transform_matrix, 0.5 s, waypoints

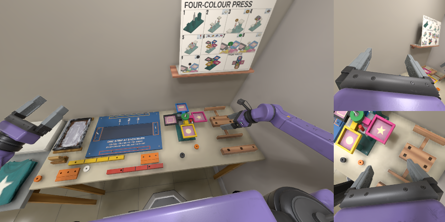R 459 -425 992, 42 33 -85, 62 -78 0, 94. L 451 346 1261, 85 -51 14, -50 -86 -10, 94. Base. Head -8 49. Camera 127 -11 1538, 65 -10 -75, -15 -99 0
right matrix: 0.663 0.620 0.418 0.459 0.524 -0.784 0.332 -0.425 0.534 -0.001 -0.845 0.992; gripper: 0.094
left matrix: -0.175 -0.498 0.849 0.451 -0.015 -0.861 -0.508 0.346 0.984 -0.102 0.143 1.261; gripper: 0.094
base: 0.000 0.000 0.000
head: -0.146 0.854

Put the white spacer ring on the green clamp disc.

right matrix: 0.663 0.620 0.419 0.459 0.524 -0.784 0.332 -0.425 0.535 -0.001 -0.845 0.992
left matrix: 0.406 -0.147 0.902 0.446 0.106 -0.973 -0.207 0.406 0.908 0.179 -0.379 1.073
